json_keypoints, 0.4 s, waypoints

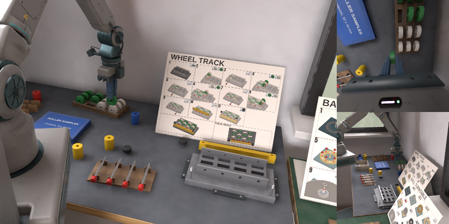R 529 -245 113, 1 0 -100, 84 -54 1, 13. Base. Camera -526 -219 648, 85 -20 -50, -19 -98 7
{"arm": {"points": [528.5, -244.7, 233.1, 515.4, -235.8, 113.0, 543.3, -253.6, 113.2]}, "base": [0.0, 0.0, 0.000]}

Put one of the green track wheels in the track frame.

{"arm": {"points": [413.4, -343.9, 233.5, 402.3, -337.8, 113.5, 424.8, -350.7, 113.5]}, "base": [-0.1, 0.0, 0.000]}
